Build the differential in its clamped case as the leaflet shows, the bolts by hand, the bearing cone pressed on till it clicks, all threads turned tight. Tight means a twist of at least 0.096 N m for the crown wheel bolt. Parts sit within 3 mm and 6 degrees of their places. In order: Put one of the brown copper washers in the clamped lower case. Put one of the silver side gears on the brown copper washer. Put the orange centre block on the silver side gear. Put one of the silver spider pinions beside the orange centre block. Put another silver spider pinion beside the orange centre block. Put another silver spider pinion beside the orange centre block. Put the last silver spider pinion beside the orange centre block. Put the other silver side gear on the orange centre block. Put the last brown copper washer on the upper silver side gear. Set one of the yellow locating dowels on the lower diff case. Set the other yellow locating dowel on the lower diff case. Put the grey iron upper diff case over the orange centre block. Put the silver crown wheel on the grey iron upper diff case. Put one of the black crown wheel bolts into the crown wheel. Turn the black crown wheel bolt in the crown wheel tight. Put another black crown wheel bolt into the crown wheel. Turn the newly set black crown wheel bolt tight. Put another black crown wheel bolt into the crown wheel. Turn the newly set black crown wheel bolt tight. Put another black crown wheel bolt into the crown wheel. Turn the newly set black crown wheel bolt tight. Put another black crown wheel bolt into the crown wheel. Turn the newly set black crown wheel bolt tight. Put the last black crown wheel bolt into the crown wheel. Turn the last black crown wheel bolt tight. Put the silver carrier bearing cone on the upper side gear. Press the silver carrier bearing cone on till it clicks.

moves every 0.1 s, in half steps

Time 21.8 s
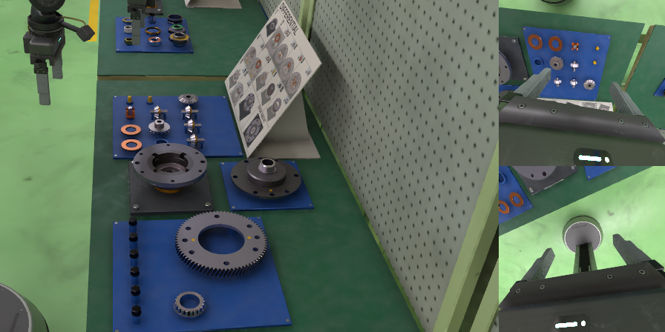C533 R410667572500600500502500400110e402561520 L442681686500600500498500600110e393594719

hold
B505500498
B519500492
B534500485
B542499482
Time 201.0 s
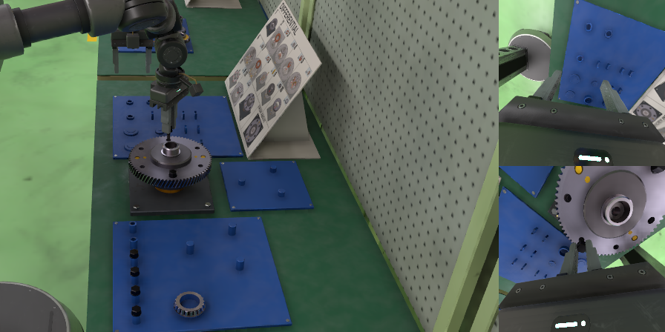C533 R469713617500600500458500409016e456612565 L438705679500600500598500520075e410614727

R499510501
R500520500
R500526500
R500526500
R499516499
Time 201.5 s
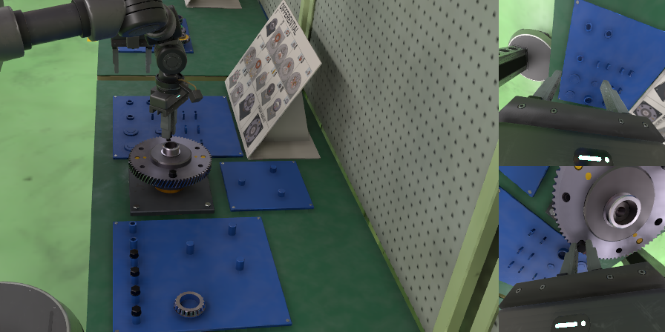C533 R469718617500600500458500409016e456616566 L438705679500600500598500520075e410614727

hold
hold
R499502499500550500504
R499502499500600500500
R499502499500624500500
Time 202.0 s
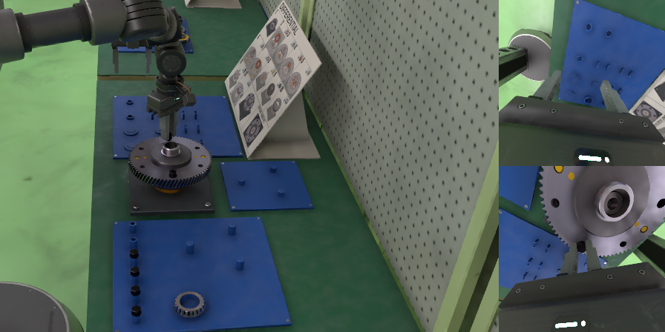C533 R469719617500600500431500428016e457618565 L438705679500600500598500520075e410614727

R500502500500626500500
R500502500500628500500
R500502500500628500500
R500502500500630500500e505524493
R500502500501630499500e503508495
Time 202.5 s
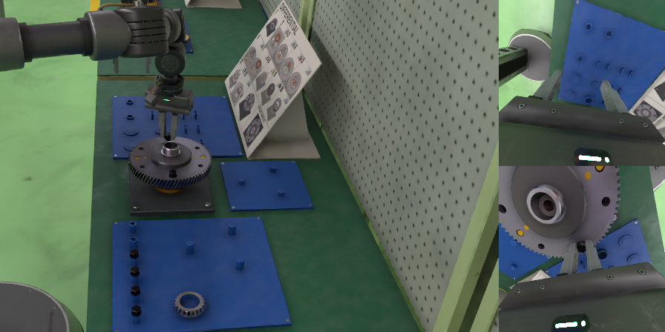C533 R469719617500600500405500531016e459626562 L438705678500600500598500520075e410614727

R500502500501628499500e500500500
R500502500500628500500e501498501
R500502500500628500500e500502500
R500502500500628500500e501504499
R500502500500628500500e499502499
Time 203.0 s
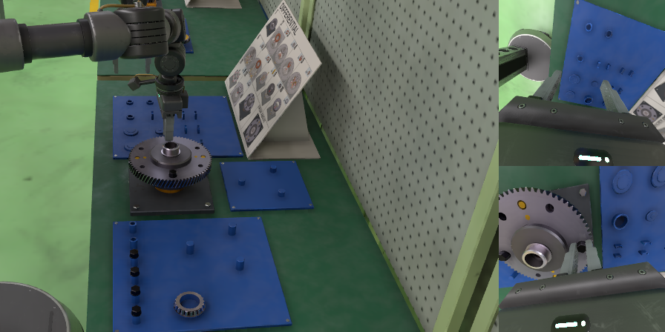C533 R469719617500600500488500599016e459627562 L438705679500600500598500520075e410615727

R501502499500626500500e500502500 Le501498499
R501502499500628500500e499502501 Le500502500
R501502499500626500500e500496500
R501502499500626500500e501502499
R500502497500626500500e500502497
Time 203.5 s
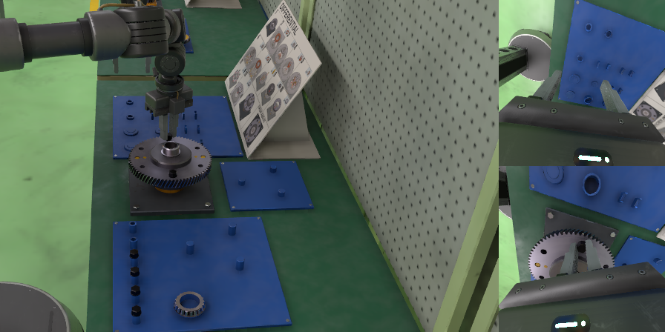C533 R469719618500600500584500554016e459626562 L438705679500600500598500520075e410615727

R500502497500628500500e500496500
R500502497500628500500e501498501
R500502497500626500500e501504501
R499502499500624500500e500506500 Le497502500
R499502499500604500500e499502499
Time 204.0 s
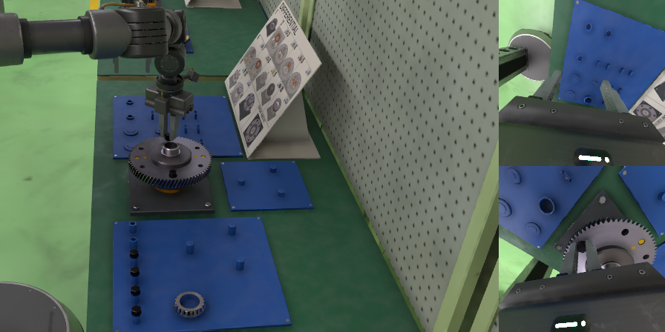C533 R469719618500600500585500448016e459626562 L438705679500600500598500520075e410613727

R499502499500578500500
R499502499500548500500
R499502499500526500511
hold
hold
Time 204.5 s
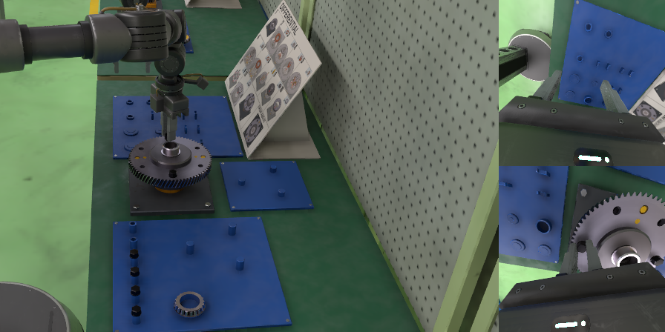C533 R469719617500600500557500418024e459628562 L438705679500600500598500520075e410615727

R500500500500500500500
R500498500500492500500
R500500500500450500500
R500500500500404500500e498470507
R500498500500378500500
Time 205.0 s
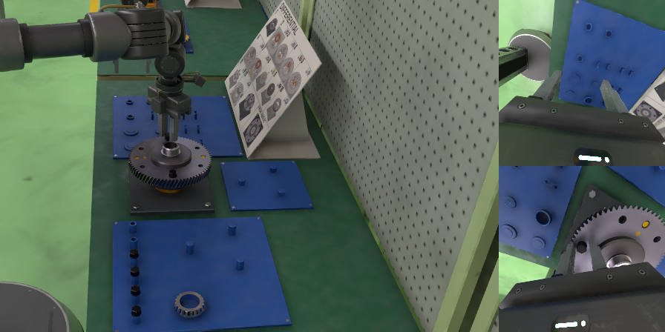C533 R469720617500600500581500441027e459626562 L438705678500600500598500520075e410615727

R499498499500374500500
R499500499500374500500
R500500500500372500500e491464514
R500500500500372500500e492476512
R500498500500374500500e497494505
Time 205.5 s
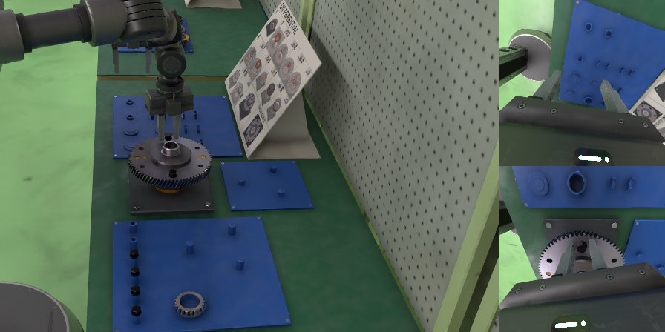C533 R469719617500600500588500548027e457618565 L438705678500600500598500520075e410615727

R500500500500374500500e500500500
R501500499500374500500e500500500
R499500499500372500500e500500500
R499500499500372500500e500502500
R500500500500374500500e500500500
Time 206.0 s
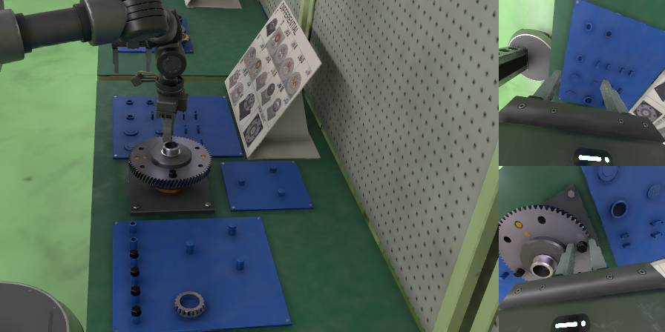C533 R469719617500600500495500600027e457618565 L438705679500600500598500520075e410615727

R500498500500372500500e500498500
R500498500500374500500e500498500
R500500500500372500500e500500500
R500500500500372500500e500502500
R500500500500372500500e500500500
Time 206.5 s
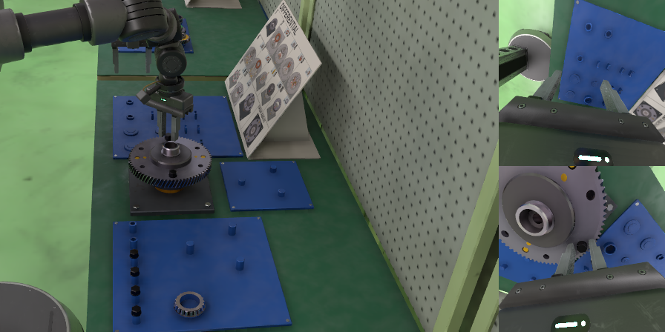C533 R469719617500600500408500538027e457618566 L438705679500600500598500520075e410615727

R499500499500374500500e500500500
R499500499500374500500e500498500
R500500500500372500500e500500500
R500500500500376500500e500498500
R500500500500396500500e500500500
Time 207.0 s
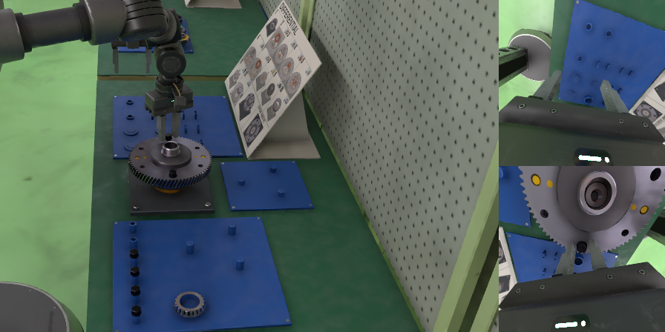C533 R469719617501600500425500434027e457617566 L438705679500600500598500520075e410615727

R500500500500420500500
R500500500500452500500
R499498499499476501483
R500500500499490501500
R500500500
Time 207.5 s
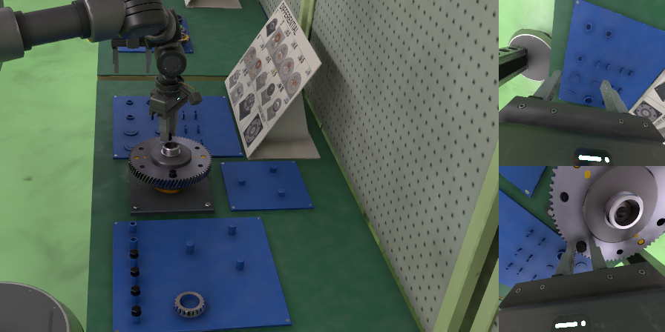C533 R469719617500600499458499409027e456616567 L438705679500600500598500520075e410615727

R500500500
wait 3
R499500499500500500493
hold
hold
R499500499500550500500
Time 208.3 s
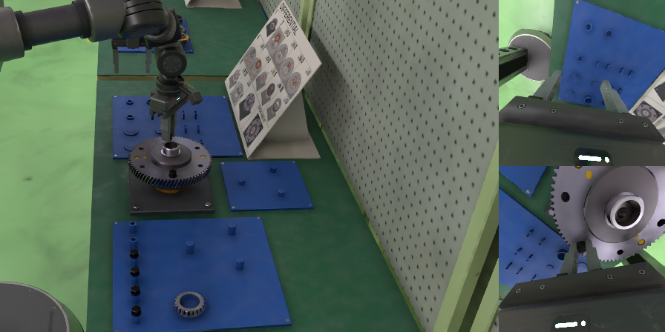C533 R469719617500600499458500409016e456616567 L438705679500600500598500520075e410615727

R500500500500600500500
R500500500501628499500
R500500500501628499500
R500500500500628500500
R500500500500626500500
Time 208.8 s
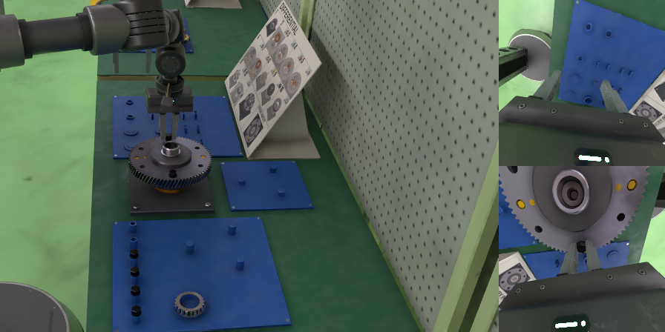C533 R469719617500600499401500487016e458624563 L438705679500600500598500520075e410615727

R500500500501628499500e505520490
R500500500501628499500e503506495
R500500500500628500500e499502499
R500500500500626500500e503502500
R500500500500626500500e503498500
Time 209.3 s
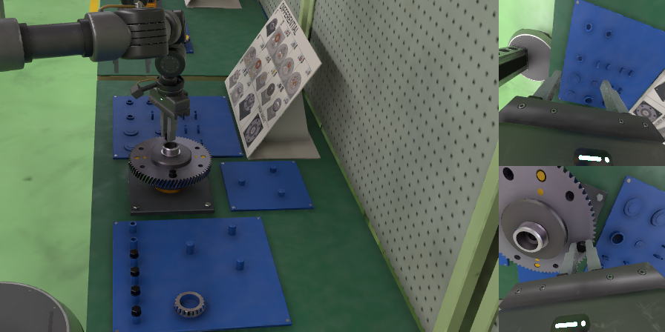C533 R469719617500600500445500584016e459627562 L438705679500600500598500520075e410615727

R500500500500628500500e500498500
R500500500499626499500e500502503
R500500500499628499500e497500503
R500500500500628500500e500500500
R500500500500626500500e503502500
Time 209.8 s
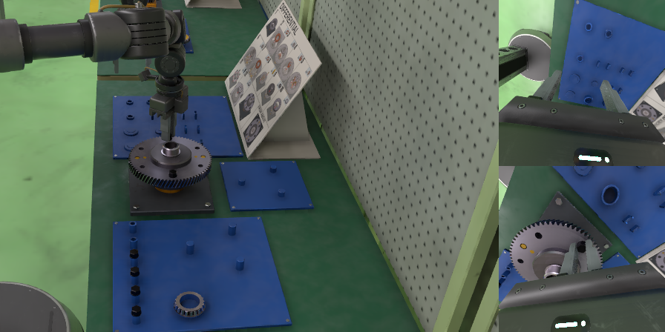C533 R469719617500600500552500585016e459627562 L438705678500600500598500520075e410615727

R499500499500628500500e499500501
R499500499500628500500e500498500
R499500499500626500500e500498500
R499500499500626500500e500498500
R499500499500628500500e500498500
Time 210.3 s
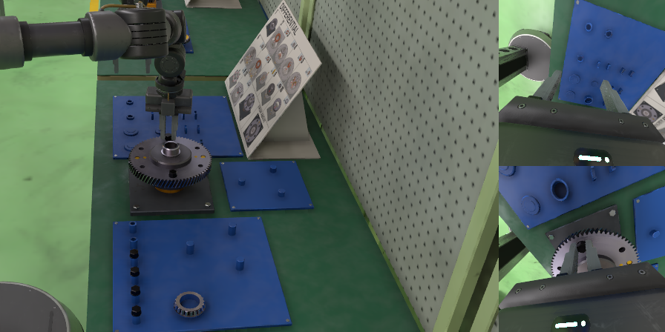C533 R469719618500600500600500490016e459627562 L438705679500600500598500520075e410614727

R499500499500624500500e501504499
R499500499500604500500
R499500499500580500500
R499500499500550500500
R499500499500526500511
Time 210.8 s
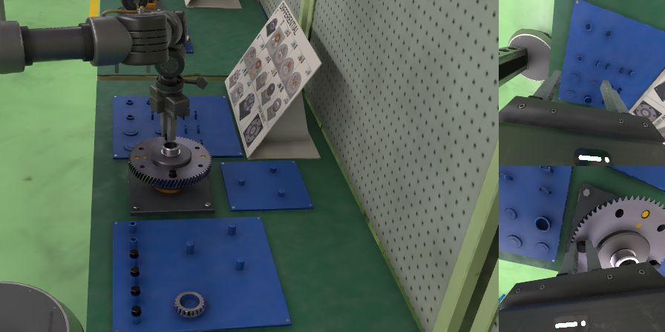C533 R469720617500600500561500421016e459630561 L438705679500600500598500520075e410615727

R499500499500510500500
hold
hold
R501500499500492500500e500488503
R500500500500450500500
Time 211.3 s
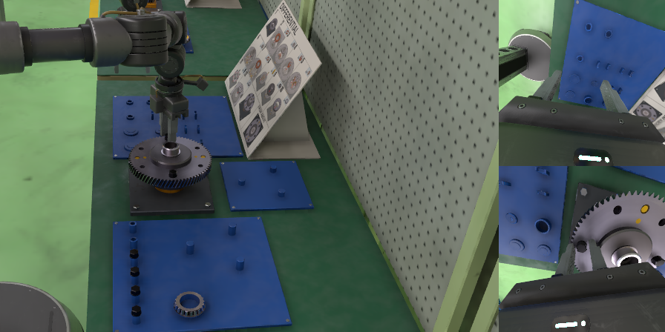C533 R469720617500600500559500419027e459629561 L438705679500600500598500520075e410615727

R499500501500404500500
R499500501500378500500
R500498500500374500500
R500498500500372500500e494462511
R501500499500374500500
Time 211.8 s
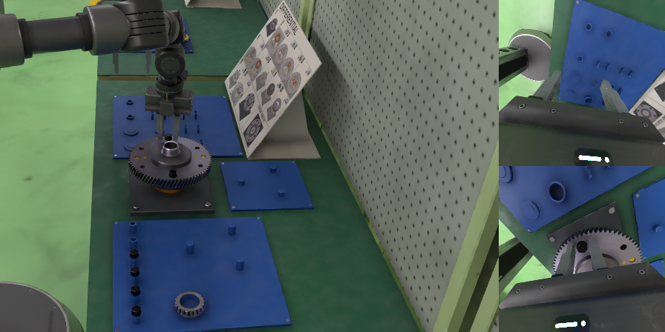C533 R469720617500600500600500505027e458622564 L438705679500600500598500520075e410615727

R501498499500374500500
R500498500500374500500e495484507
R500500500500374500500e499494501
R500500500500374500500e500502500
R500500500500374500500e500500500
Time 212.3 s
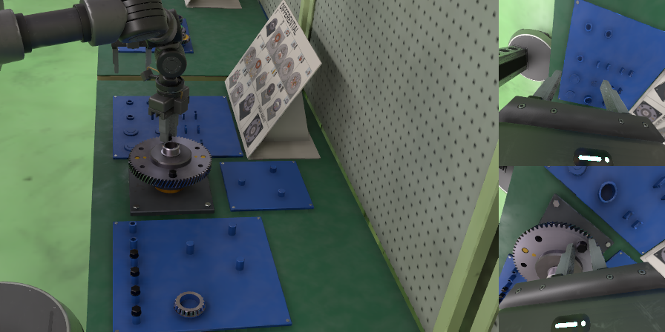C533 R469720617500600500540500592027e457618566 L438705679500600500598500520075e410615727

R499500499500372500500e500500500
R499500499500372500500e500498500
R500500500500372500500e500500500
R500500500500374500500e501504499
R500500500500374500500e500500500
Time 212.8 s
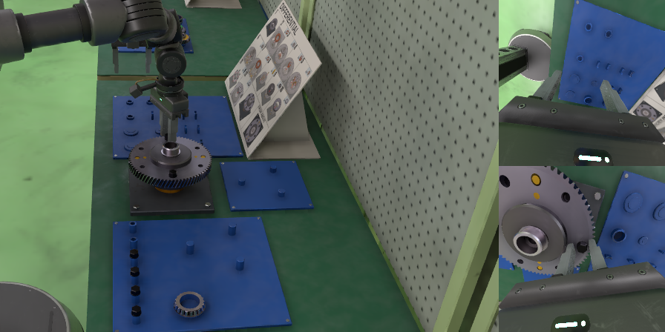C533 R469720617500600500434500575027e457618566 L438705679500600500598500520075e410615727

R501498499500372500500e499494501
R500498500500372500500e500500500
R499500501500374500500e501506499
R499502499501374501500e500500500
R501500499500374500500e500500500
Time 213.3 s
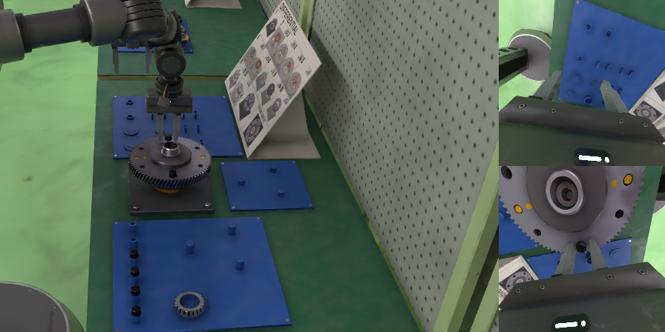C533 R469720617500600500404500472027e457618566 L438705679500600500598500520075e410615727

R500498500500378500500e500500500
R497500500500396500500
R499500499500420500500
R500498500500450500500
R500500500500474500483
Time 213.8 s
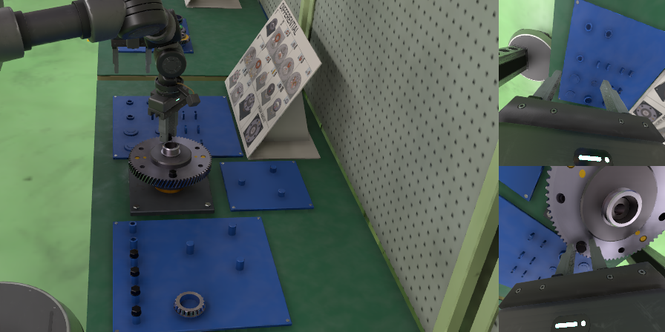C533 R469720617500600500454500411027e456616566 L438705679500600500598500520075e410615727

hold
hold
hold
hold
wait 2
R501500499500500500493
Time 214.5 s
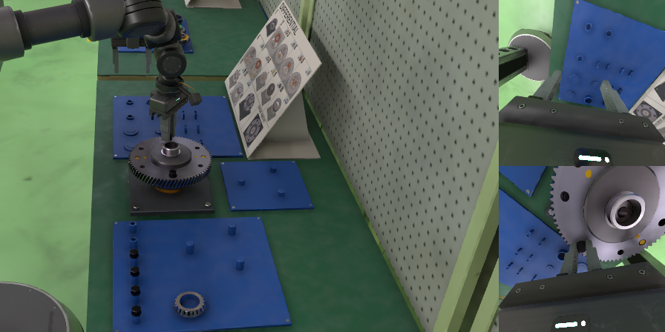C533 R469720617500600500458500409016e456616567 L438705679500600500598500520075e410615727

hold
hold
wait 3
R500500500500550500500
R500500500500600500500
R500500500500626500500
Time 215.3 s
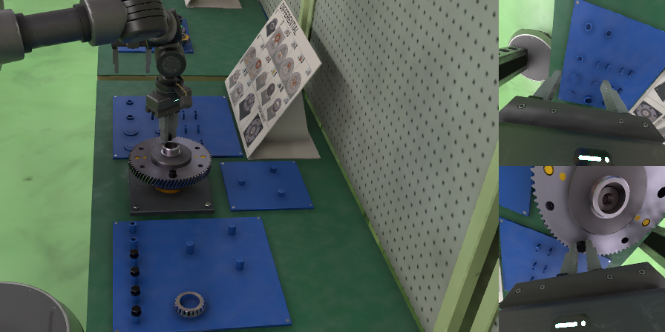C533 R469720618500600500423500436016e457618566 L438705679500600500598500520075e410615727

R499500499500628500500
R499500499500628500500
R499500499500626500500
R499500499500626500500
R499500499500626500500e504516496
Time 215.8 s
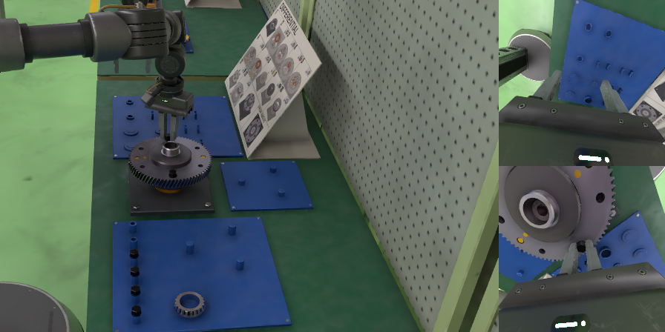C533 R469720618500600500409500542016e459627562 L438705679500600500598500520075e410615727

R499500499500626500500e503500500
R499500499500626500500e500496500
R499500499500628500500e503498500
R499500499500628500500e500498500
R499500499500628500500e497494500
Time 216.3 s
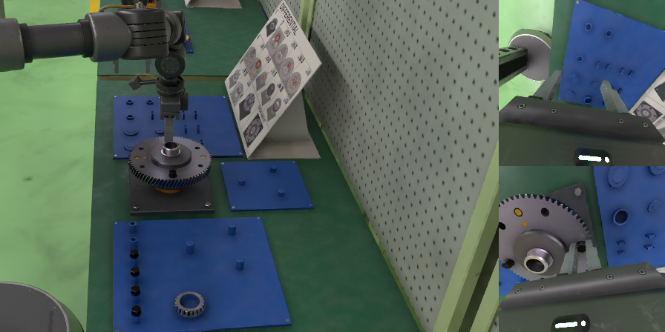C533 R469720617500600500499500600016e459627562 L438705679500600500598500520075e410615727

R499500499500626500500
R499500499500626500500e500504497
R499500499500628500500e500498500
R499500499500628500500e498498504
R499500499500626500500e500498500
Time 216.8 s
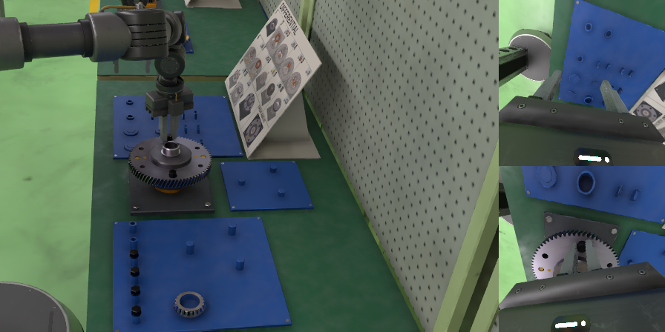C533 R469720617500600500590500544016e459627562 L438705679500600500598500520075e410614727

R500500500500626500500e500494503
R500500500500628500500e500502500
R500500500500628500500e501506499
R500500500500624500500e501498501
R500500500500604500500
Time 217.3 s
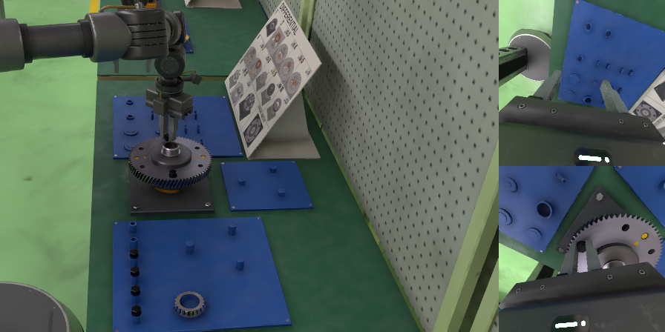C533 R469720617500600500580500440016e459627562 L438705678500600500598500520075e410615727

R500500500500578500500e503506500
R500500500500550500500
R500500500500526500511
R500500500500510500500
hold
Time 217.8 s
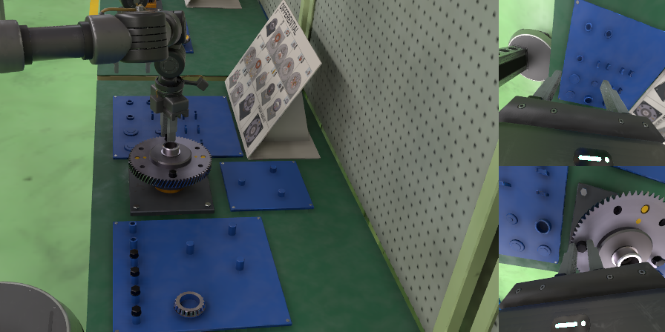C533 R469720617500600500557500418026e459628562 L438705679500600500598500520075e410615727

hold
R500500500500492500500
R500500500500450500500
R500500500500404500500
R499498499500378500500e494464511
